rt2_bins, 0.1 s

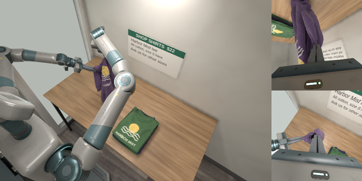R 725 170 581, 38 26 -89, 39 -92 -10, 3. L 682 277 399, 62 -52 -58, 64 77 0, 3. Base. Camera 80 -509 1319, 53 33 -78, 57 -82 4

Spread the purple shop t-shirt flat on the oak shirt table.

0 128 126 128 129 130 125 255 129 129 133 130 128 128 245 128 128 128
